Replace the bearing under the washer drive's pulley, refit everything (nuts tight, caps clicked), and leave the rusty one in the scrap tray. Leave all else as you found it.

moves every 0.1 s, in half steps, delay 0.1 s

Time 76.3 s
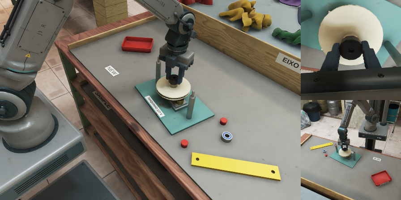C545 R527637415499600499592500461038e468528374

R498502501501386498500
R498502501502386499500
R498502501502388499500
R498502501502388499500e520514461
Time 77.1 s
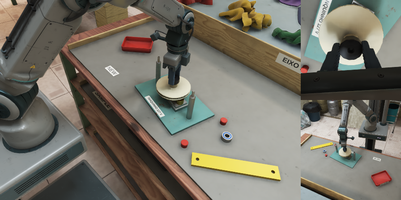C545 R527637415500600499539501592038e474532362

R498502501502388499500
R498502501502396499500
R498498501500434500500
R498494501
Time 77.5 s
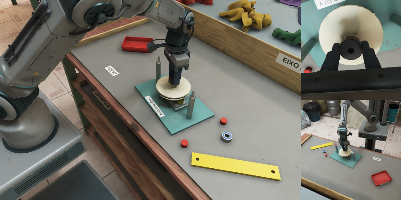C545 R527637415500600499464501593038e478536355

hold
hold
R498494501502500499510
R498494501502500499509
hold
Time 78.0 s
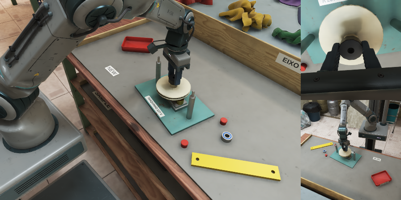C545 R527637415500600500460500592047e478537354

hold
R500502500501524502500
R500500500501568502500
R500500500500600500500e485482527
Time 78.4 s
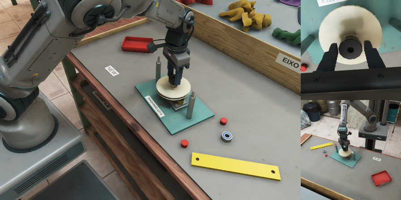C545 R527636415500600500466500594047e478536355

R500500500500612500500
R499500498500612500500
R500500500501612502500
R500500500501612502500
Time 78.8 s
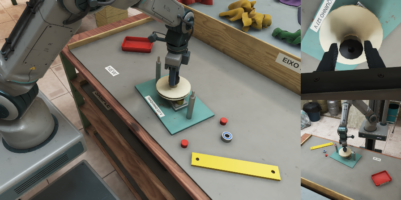C545 R527636415500600500552500586047e473531363

R502500499500612500500
R500498500500612500500
R500498500500612500500
R500500500501612502500
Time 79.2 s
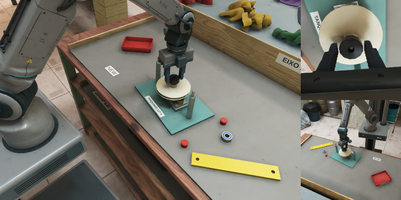C545 R527636415500600500596500529047e470529368

R500500500501610502500
R500500500500610500500e488496524
R500500500500612500500
R500500500501612502500
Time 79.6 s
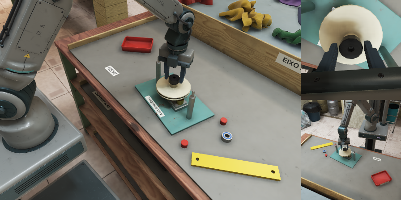C545 R527636415500600500586500449047e467527375

R500500500501612502500
R500500500500612500500
R500500500500612500500
R500500500500612500500
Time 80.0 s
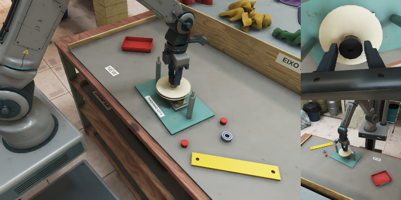C545 R527636415500600500520500402047e464527381

R500500500500612500500
R500500500500610500500
R500500500500610500500
R500502500500588500500e494500514
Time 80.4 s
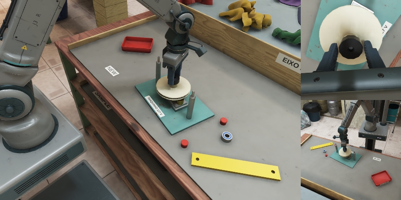C545 R527636415500600500434500425047e460526389

R500506500500544500500
R499508498
hold
hold
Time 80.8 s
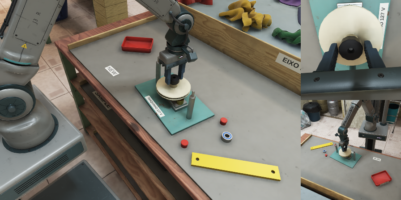C545 R527637415500600500414500448047e461527389

R499500498500500500460
R500500500500500500460
R499500498500500500461
hold
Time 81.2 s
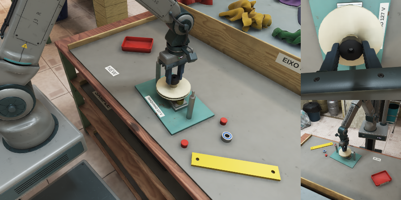C545 R527637415500600500414500448039e461527389

R499500498500492500500
R500500500500456500500
R500500500500420500500
R500500500500402500500
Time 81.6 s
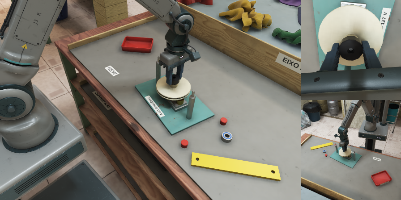C545 R527637415500600500428500431039e461527388

R500500500500398500500
R500500500500396500500
R500500500500398500500
R500500500500398500500
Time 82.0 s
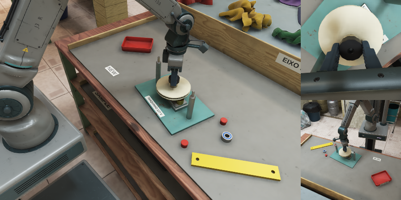C545 R527637415500600500495500400039e463527383

R500500500500398500500
R500500500500398500500
R500500500499398498500
R500500500499398498500
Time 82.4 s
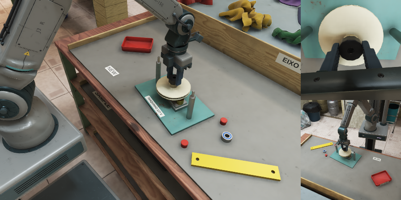C545 R527637415500600500565500424039e466527378

R500498500500404500500
R500496500500440500500e510504478
R500494500500478500500
hold
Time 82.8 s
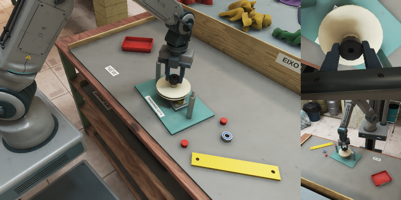C545 R527637415500600500595500470039e468528372

R500498500
hold
hold
R500482500
R498466501
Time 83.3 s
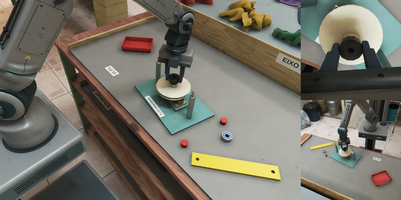C545 R527636415500600500595500470039e468528372

R494456502
R489458505500504500500
R476478509500508500500
R458504514500512500500
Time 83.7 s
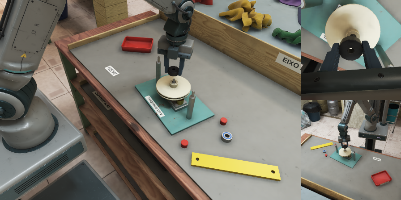C545 R525627416500600500595500468039e464525372

R442524521500518500500
R429536527500522500500
R419542530501526502500
R413546532501528502500
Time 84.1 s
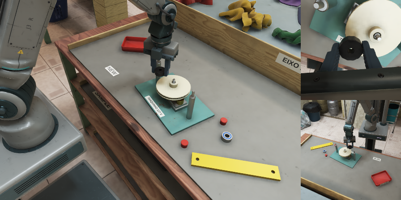C545 R510634421500600500588500452039e457521376

R412546532500528500500
R412546532500526500500
R412544532501526502500
R413544532501528502500
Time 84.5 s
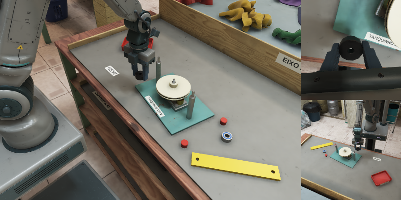C545 R493643428500600500578500438039e454520381

R421542529500526500500
R430538525500522500500
R447538518501516502500
R466542512501510502500
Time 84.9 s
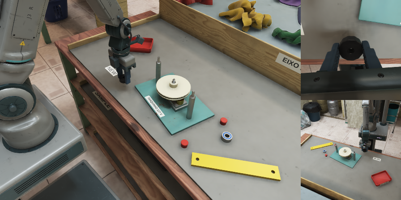C545 R476653434500600500565500424039e450522392

R483546507500506500500
R494546502
R498536501
R500522500
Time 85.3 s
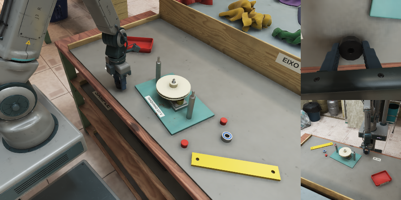C545 R473662434500600500563500422039e453525397

R500510500
hold
hold
R502504499500500500510
R502504499500500500508
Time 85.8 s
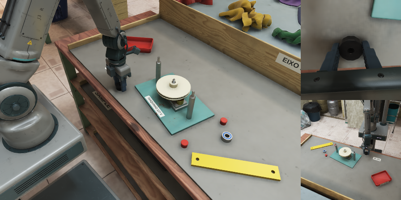C545 R473663435500600500563500422039e454526399

hold
hold
R500492500
R500474500e495486474
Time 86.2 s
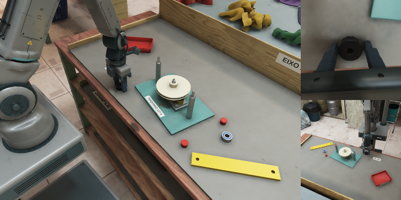C545 R474663434500600500563500422047e453526399

R505450496500502500500
R515432494500504500500
R532430488500510500497
R551440483500516500500
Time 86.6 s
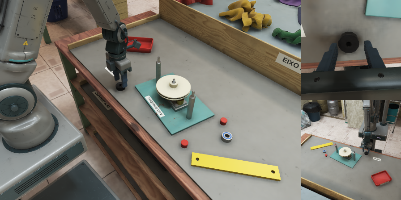C545 R476652434500600500561500421047e449520389

R568452476501522502500
R581458470501526502500
R588460468500526500500
R592460467499528498500
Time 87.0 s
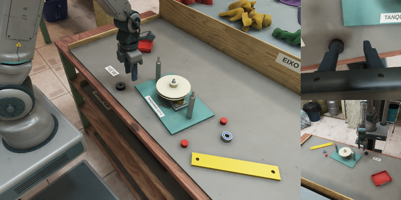C545 R489643429499600500549500413044e449519384

R590460467500528500500
R590460465500528500500
R588462468500528500500
R581466470500526500500
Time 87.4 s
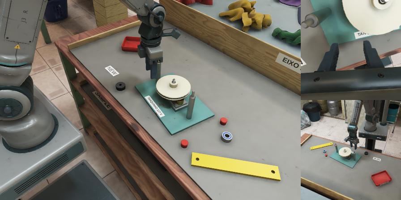C545 R508634422500600500530500405044e453520381

R569478473499522498500
R560496478499518498500
R544514485500514500500
R524528491500508500500
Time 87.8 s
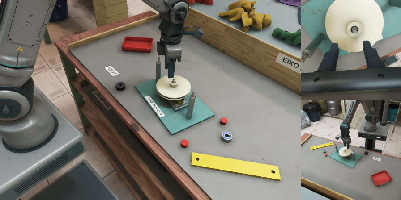C545 R524629416500600500513500401044e459523380

R508526498
R500514500
R500504500
hold
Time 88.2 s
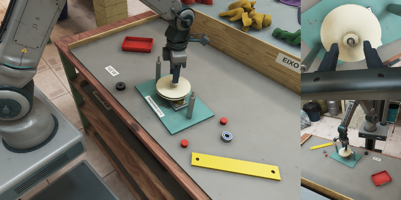C545 R527634415500600500510500400044e463526381

hold
R501514502
R502528501
R502534499
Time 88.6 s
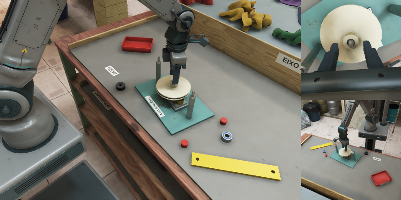C545 R527636415500600500510500400044e463526381

R500530500
R498522501
R500518500
hold
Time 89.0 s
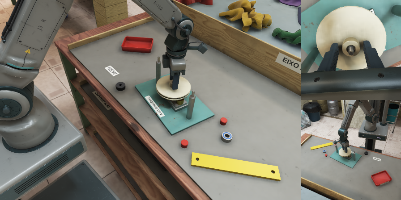C545 R527642415500600500510500400044e466529383

hold
R498500499500500500460
R498500501500500500460
R500500500500500500462
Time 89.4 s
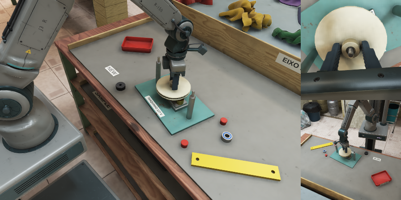C545 R527643415500600500510500400029e467529383

hold
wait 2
R500480500
R500458500
R500428500
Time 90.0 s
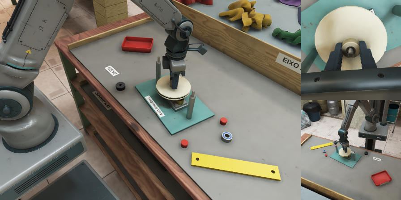C545 R527640415500600500510500400029e465527382

R500406500
R500394500e460472478
R498394501
R495406506500502500500
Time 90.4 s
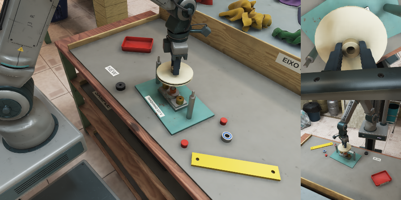C545 R527623415500600500510500400029e458523379

R489424514500504500500
R473456529500508500500
R457486546500514500500
R443512563500518500500
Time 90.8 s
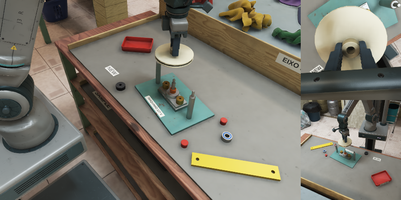C545 R524607418500600500506500400029e451519378

R435528569501518502500
R430534575501520502500
R429536577500522500500
R425536578500522500500
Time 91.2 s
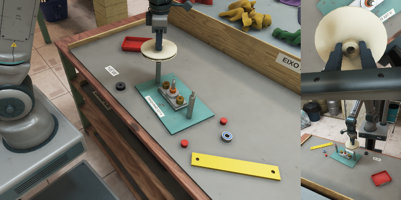C545 R511612433500600500492500400029e447518383

R425536578500522500500
R427536578500522500500
R427538578501522502500
R427536578502522501500
